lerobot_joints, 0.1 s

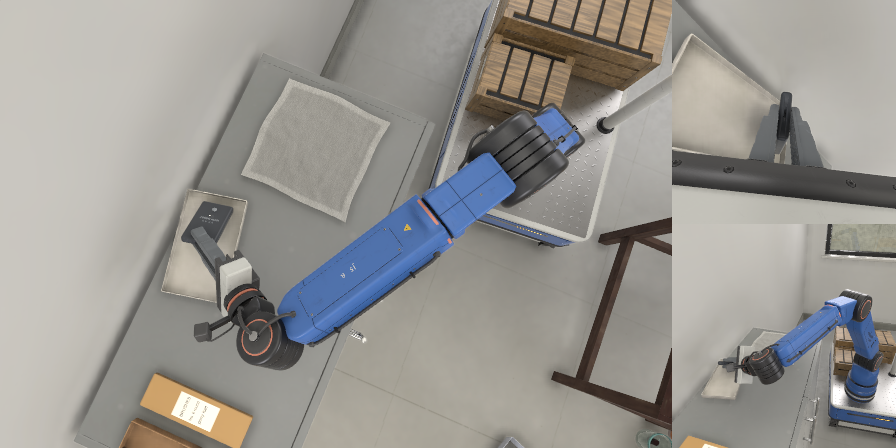R joints 35 32 71 -64 80 40, 823 -755 78, -45 -77 -45, -64 -8 77, 16. Camera 849 -472 980, -15 -4 -99, -32 95 1
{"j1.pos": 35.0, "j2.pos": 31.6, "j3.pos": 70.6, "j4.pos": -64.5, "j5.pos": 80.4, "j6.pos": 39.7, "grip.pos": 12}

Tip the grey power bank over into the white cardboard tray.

{"j1.pos": 35.1, "j2.pos": 31.3, "j3.pos": 71.0, "j4.pos": -64.2, "j5.pos": 79.6, "j6.pos": 39.8, "grip.pos": 24}
